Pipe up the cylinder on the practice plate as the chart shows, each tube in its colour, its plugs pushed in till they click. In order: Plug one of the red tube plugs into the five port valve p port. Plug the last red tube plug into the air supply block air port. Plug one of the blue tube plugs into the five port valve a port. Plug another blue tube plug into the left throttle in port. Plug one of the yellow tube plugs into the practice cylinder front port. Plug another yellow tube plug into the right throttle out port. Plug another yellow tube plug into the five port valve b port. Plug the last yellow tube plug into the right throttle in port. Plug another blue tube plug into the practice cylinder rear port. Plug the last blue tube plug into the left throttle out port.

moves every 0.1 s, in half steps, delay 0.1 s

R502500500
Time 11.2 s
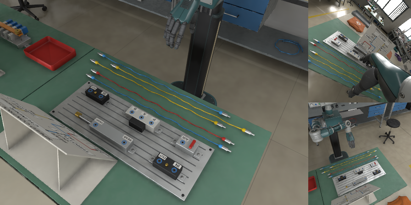C548 R530632445500600501441500419096t515488623i521606624m504606625r487607622l472604602e468579497

B501504500
B502513501
B504526503
B506538504
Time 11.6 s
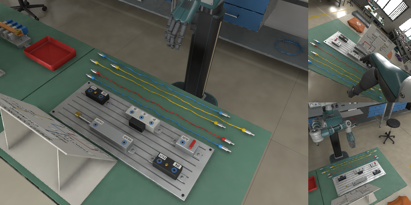C548 R531631443500600500441500419096t515488623i521606624m504606625r487607622l472604602e470579496

B508549505
B509556505
B509560506
R502498504 B509561506
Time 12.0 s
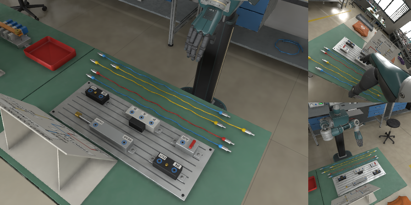C548 R549632427500600501443500418096t515488623i521606624m504606625r487607622l472604602e485579481

B509559506
B509553505
B507545504
B505535503
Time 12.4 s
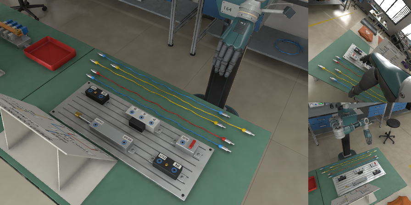C548 R568632409499600501444500417096t515488623i521606624m504606625r487607622l472604602e503579462

B503523502
hold
hold
hold
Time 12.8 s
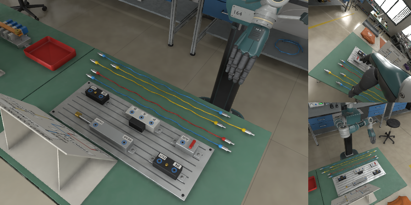C548 R575632403499600501444500417096t515488623i521606624m504606625r487607622l472604602e512579454

hold
hold
hold
hold
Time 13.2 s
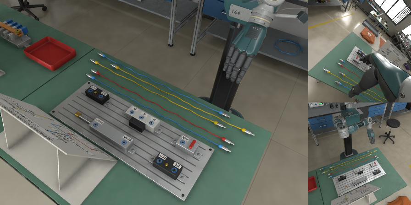C548 R574632404500600501444500417096t515488623i521606624m504606625r487607622l472604602e511579454

hold
hold
Rm500499500
Ri498500500m500488501r500494501l500499500
Ri496500500m500457488r500467498l502482507
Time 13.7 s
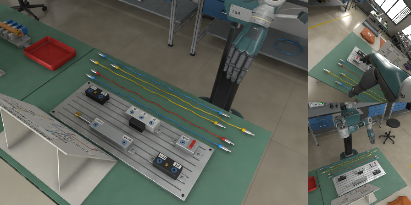C548 R574632404500600501444500417096t515488623i521606624m504605625r487607622l472604602e511579454

Ri495500500m502442464r502439474l505451500
Rm502458455r502446453l507438474
Ri498500500m502482466r504471452l505458454
Rr502493474l503487462
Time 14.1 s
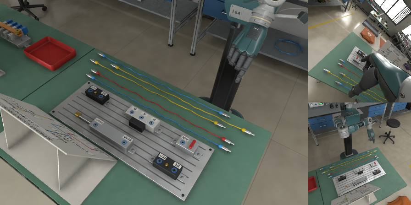C548 R574632404500600501444500417072t515488623i516604624m506546586r490542586l477543590e511579454

Rm500498493r500499492l501500483
Rr500500495l501500494
R500506494t500505501i500495501r500501496l500500496
R495520484498500498500t500510502i500490502
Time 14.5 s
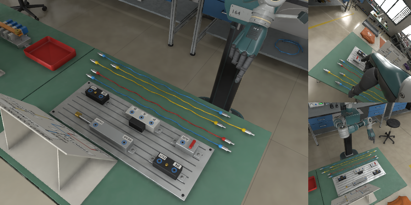C548 R574632404500600501444500417071t515488623i515605624m506543575r490540568l479539561e511579454

R487538469496500494500t500512501i500488501l500500499
R478556455490500488500t500511499i500487495
R474572445487500479500t500510494i500489491
R470588441481500475500t500511488i500489484e457582522
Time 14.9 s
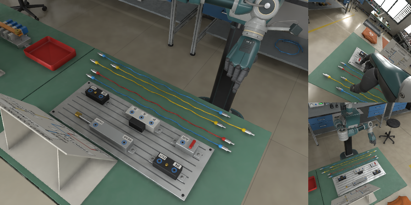C548 R571641396506600497444500417048t515503624i516588623m506543575r490540567l479539560e508585455

R468598439479502471500t501511484i501489487e461588526
R470606441479502469500t501510488i501490492
R474610447479500471500t501512493i501490498
R478614455477500471500t501510498i501495500e478604537
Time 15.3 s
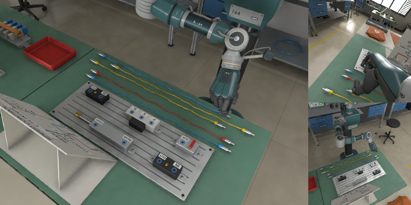C548 R565662383526595484444501417027t517517608i516574608m506543575r490540567l479539560e500604460

R485608467481500475500t500504499i501495500e489594534
R491590482487502483500e499572522
R496566490492502492500t500499500
R500540496t500501500
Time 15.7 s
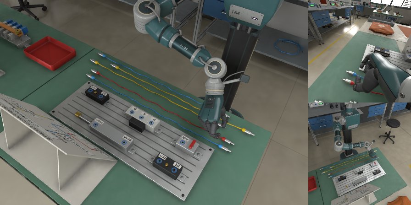C548 R562683377539588473444500417017t517523606i518568608m506543575r490540567l479539560e498622466

R502522498t501503500
Rt500501499i500498499m500500499r500500499
Rt500504498i500495498m500500497r500500498l500500498
Rt500501500i499500500m501500500r499500500l501500500
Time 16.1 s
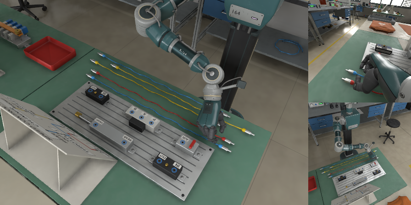C548 R562687376540588473444500417015t517525606i518566607m506543574r490540566l479539560e498627466

Rt500501501i500502501m500500501
Rr500500501l500500501
Ri500501500
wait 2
R504500502
hold
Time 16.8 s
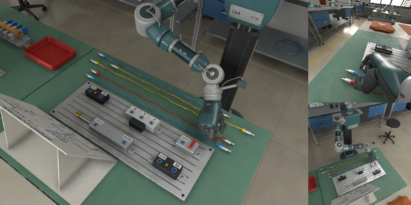C548 R562687376540588473443500417013t517527607i517567608m506543574r490540566l479539560e498627466

hold
hold
R500508500492498506500
R498516500481498513500
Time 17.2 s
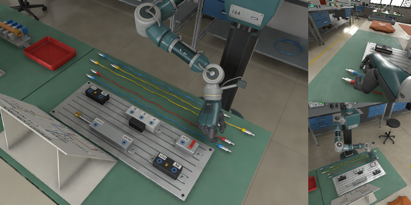C548 R562687377540588472444499417013t517527607i517567608m506543574r490540566l479539560e499627466

R500522500477498515500
R500520500479498513500
R502520500486498509500
R504518500e506512500
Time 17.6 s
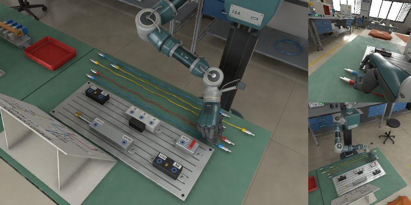C548 R561691376532586460446482418013t517527607i517567608m506543574r490540566l479539560e499633469

R514512493
R523504485
R531502483
R529502485502500500500
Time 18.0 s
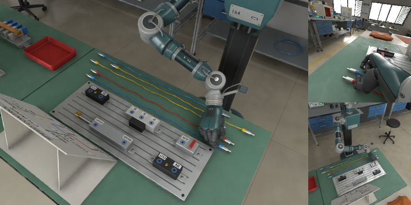C548 R564694374531586459447480418013t517527607i517567608m506543574r490540566l479539560e502636467

R522506495506500496500
R514512507512500492500
R512514512514500491500t500499500
R513514515514500491500e500490494
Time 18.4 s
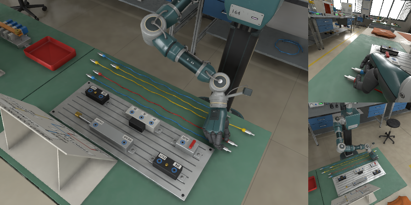C548 R568695374534587464446487417011t518529605i517567608m506543574r490540566l479539560e504636465

R510512510t499497502
R508510506504500498500t499496503
Rt499495503
hold
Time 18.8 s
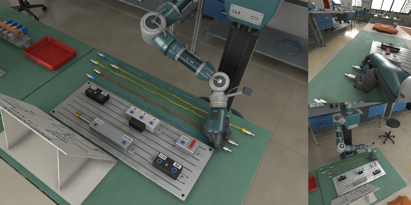C548 R569695375538587468445493416011t518529605i518567607m506543574r490540566l479539560e504634464

Rt498495503i499501501
Rt499497503i500499501
R506510502502496500500t500502502i500496501
R506510502504494500500t500503501i500496500
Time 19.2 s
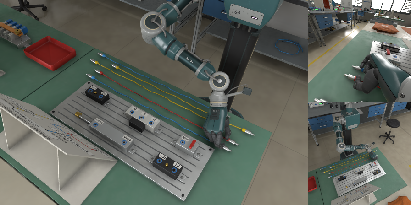C548 R569695375538587469446494416012t517528605i517566607m506543574r490540566l479539560e504634464

R506512502506492498500t500503501i500495500
R506512504506490496500t500502500i500497501
R506510506506490496500t500502500i500497502
R508510506506490496500t500503500i500498502
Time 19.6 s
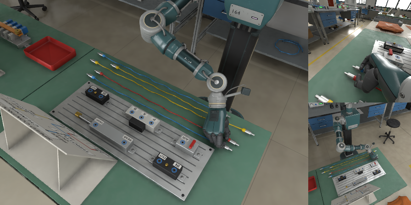C548 R569695376541587474451497413004t517532606i519559605m506543574r490540566l479539560e503632464

Rt500503500i500498503
R504508502t500503500i500499503
Rt500503500i500499503
Rt500503501i500498503
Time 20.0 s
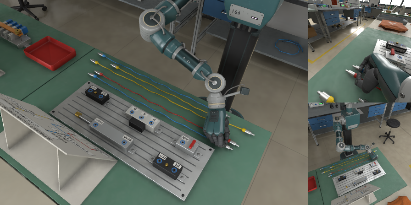C548 R570696376543587477454499411000t517535606i520553605m506543574r490540566l479539560e503631464

Rt500504500
Rt500504500i499499502
Rt500504500
Rt500505500
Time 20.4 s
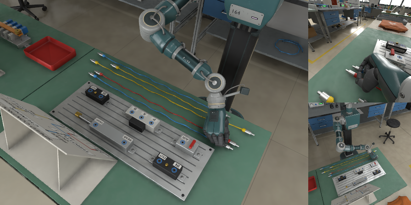C548 R570696376543587477454499411000t517538607i520550606m506543574r490540566l479539560e502631464

Rt501502499i500500501r500500499
Rt500503498i500499500m500500498r500500497l500500498
Ri500498500m500500497l501500497
Rm500500497r500500497
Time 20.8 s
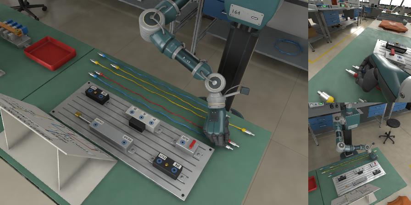C548 R570696376543587477454499411000t517539607i520550606m506543573r490540564l478539559e502631464

Rt501503498m500500497r500501498l501501498
Rm500500497r500501498l500501498
hold
Rt500503498
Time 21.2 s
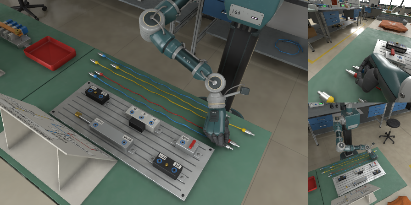C548 R570696376543587477454499411000t517538607i520550606m506543569r490541562l479540556e502631464

Ri500500501r500500499
hold
hold
hold
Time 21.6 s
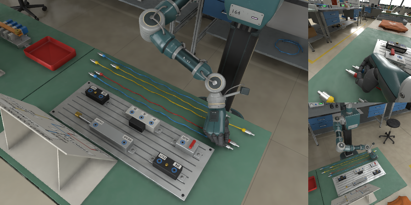C548 R570696376543587477454499411000t517538607i520549606m506543569r490541561l479540555e502631464

hold
hold
Rt500503498
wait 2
Ri500501501
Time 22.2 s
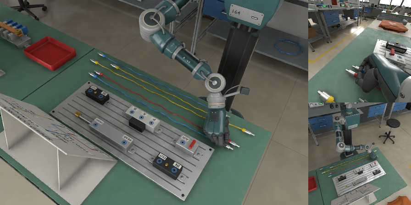C548 R570696376543587477454499411000t517538606i520549606m506543569r490541561l479540555e502631464

hold
Rt501502499
Ri500501501
hold
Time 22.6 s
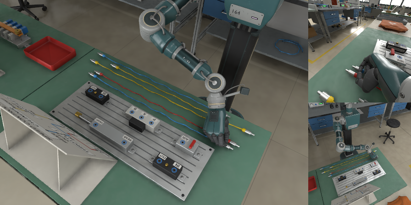C548 R570696376543587477454499411000t517538606i520550606m506543569r490541561l479540555e502631464

Rt500502499
hold
hold
hold
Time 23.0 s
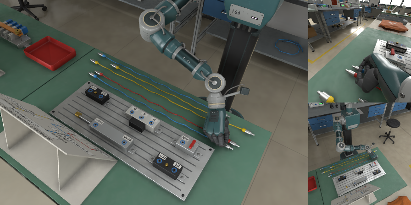C548 R570696376543587477454499411000t517538606i520550606m506543569r490541561l479540555e502631464

hold
hold
R504502502t500501499i500503501
R506500502t500495501i499509502m500500502r500500502l500500502
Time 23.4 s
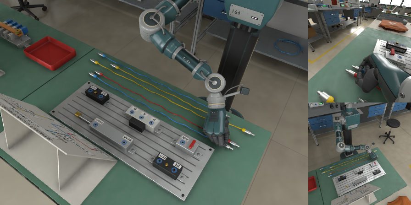C548 R570696376543587477454500411000t517538606i520550606m506543569r490541561l479540555e502631464

Rt500489501i499516502m500500505r499501503
R502498500t500488500i498516502m500500505r499500504
R500492502t500490500i498514502r500500502l500500502
R500484502t500496500i498508501r500500502
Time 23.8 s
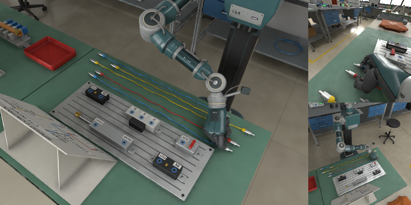C548 R571695376543587478454500411012t517527606i519566608m506543573r490541564l478540557e503631464

R498474506t500499500i499502500r500500501
R494468512t500501500i500498500r500499501e484472505
R489470516t500502500i500497500l500499501e482474509
R489476518
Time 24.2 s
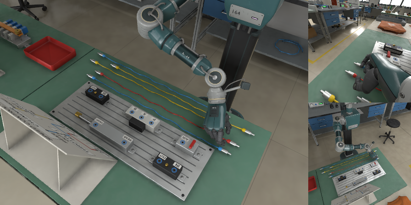C548 R569690378543587477454500411016t517525606i518569608m506543574r490540566l478540559e500628465

R489486516t500501500l501499501
R494492510
R498496506
hold
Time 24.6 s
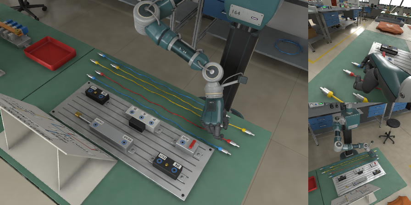C548 R567687381543587478454500411014t517527606i517568608m506543574r490540566l479539560e497625467

hold
R502500500
hold
hold
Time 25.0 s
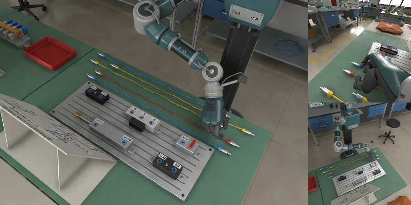C548 R567687381543587478454500411014t517527606i517568608m506543574r490540566l479539560e497625468

hold
R498496490494502504500
R493496476488506508500
R489500466482512511500
R489508464477514513500
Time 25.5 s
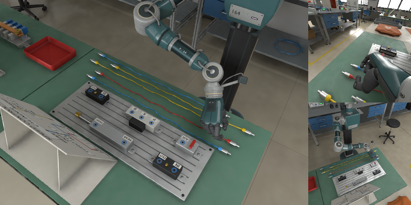C548 R566686378541587473452495412014t517527606i517568608m506543574r490540566l479539560e498626467

R493522472482510511500e520534493
R497532482490506508500e516526495
R498530492e512522498
R502522498498502500500e508518500
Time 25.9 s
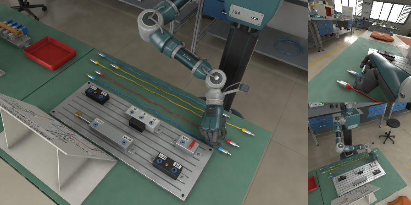C548 R563690371532586460447481417014t517527606i517568608m506543574r490540566l479539560e502633466

R508510496
R516504495
R518502491
R518502491
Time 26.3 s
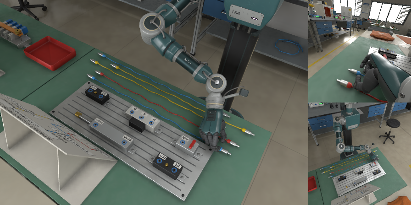C548 R564693370531586459447480418014t517527606i517568608m506543574r490540566l479539560e504636465

R514504499
R512504508
R511504514
R511504516
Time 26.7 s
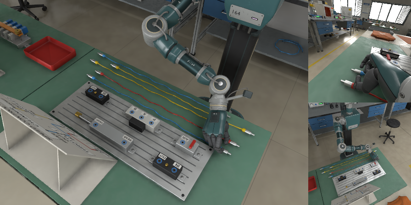C548 R567694370531586459446480418014t517527606i517568608m506543574r490540566l479539560e505637464

R511504514506500496500
R512506512512500492500e498486494
R512508510518500489500t500499500
R510508510520500489500
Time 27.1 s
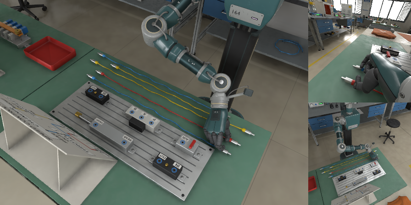C548 R569695373534586463446485417013t517527606i517568608m506543574r490540566l479539560e505637464

R506506508514500493500
Ri499501501
hold
hold
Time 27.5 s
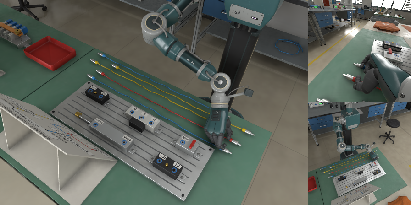C548 R570696375539587471446496416013t517526606i518566607m506543574r490540566l479539560e505634463

Ri499503502
R502506502502498498500t500505500i500497501
R502506502502496498500
R502506502502492498500i500496501
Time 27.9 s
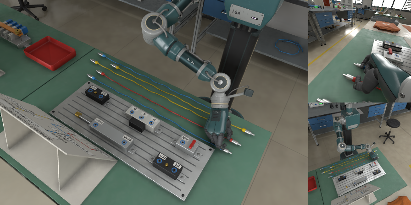C548 R570696375539587471446497416012t517527606i518565607m506543574r490540566l479539560e505634463

R502506502504490500500t500503500i500497501
R504506502504490498500i500497501
R504508504504490498500t500502500i500497501
Rt500503500i500497501
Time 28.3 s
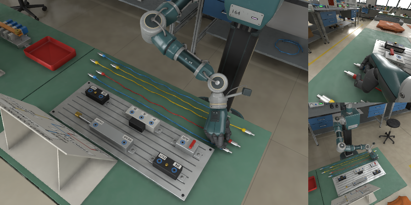C548 R570696375542587475451498413004t517532606i518559606m506543574r490540566l479539560e503632463

R502508502502496500500t500503500i500497501
Rt500503500i500497501
R504508502t500503500i500496501
Rt500503500i500497501
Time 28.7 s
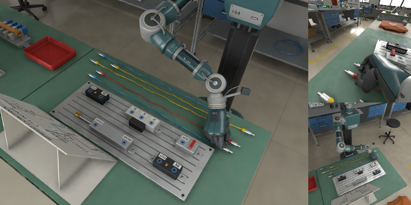C548 R570696376543587477454499411000t517536606i519555607m506543574r490540566l479539560e503632464

Rt500503500i500497501
Rt500504500
Rt500504500
Rt500500499i500500501
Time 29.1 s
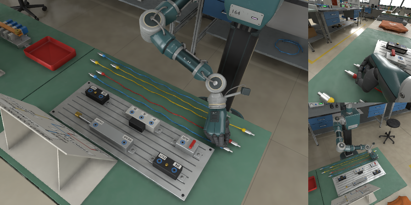C548 R571695376543587477454499411000t517539607i519551607m506543574r490540566l479539560e503632464

Rt500502498i500498499m500500499r500500499l500500499
Rt501503498m500500497r500500497l500500498
Rl500500497
Rm500500497r500500497
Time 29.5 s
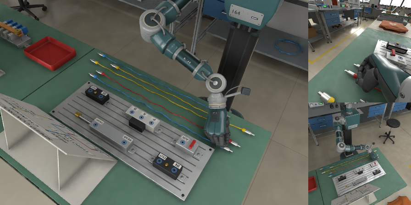C548 R571696376543587477454499411000t517539606i519550607m506543572r490540565l479539559e503632464

Rr500501498l500501498
Rm500501498r500501498
Rt500503499l500501499
Rr500501499
Rt500502499
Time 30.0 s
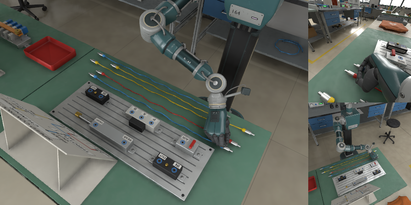C548 R571696376543587477454499411000t517539606i519550607m506544569r490541561l478540556e503632464

hold
Ri500499500
Ri500499500
Ri501500500
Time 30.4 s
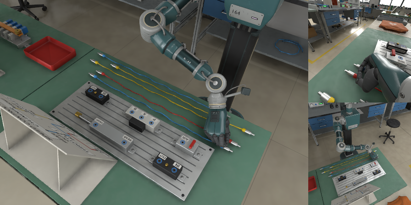C548 R571696376543587477454499411000t517539607i519550607m506544569r490541561l478540555e503632464

Ri500501500
Ri500501500
Ri499500500
hold
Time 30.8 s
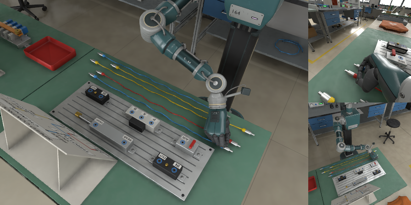C548 R571696376543587477454499411000t517539606i520551606m506544569r490541561l478540555e503632464

hold
hold
hold
hold
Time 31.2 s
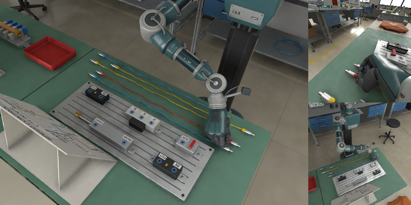C548 R571696376543587477455499411000t517539606i519551606m506544569r490541561l478540555e503632463

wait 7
R502504502t501500499i500501501
R504500502t500495500i499508501m500500502r500500502l501500501
R506500500t500489500i498515501m500499504r500499504l501499503
R504498500t500488501i498516501m500499505r500499505l500499504
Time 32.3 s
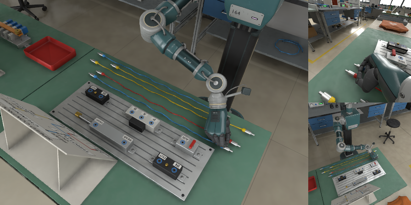C548 R571695376543587477454499411000t518538606i519552607m506544569r490541561l478540556e503632463

R502492500t500491502i498513501r500499503
R500482502t500496500i499508501
R498472506i500502500e490476500
R494468512t500500499i500498500
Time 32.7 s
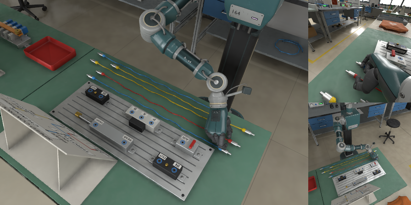C548 R571694376543588478454500411016t517526607i517570608m506543574r490540566l478539559e503631463

R489472516
R487478518t500501500i500497500
R489486514
R494492510i500499500
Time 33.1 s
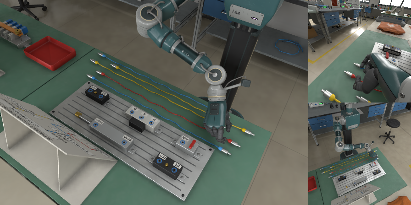C548 R569688379543587477454500411015t517526606i517568608m506543574r490540566l478539559e499626466

hold
R500498502
hold
R502500502
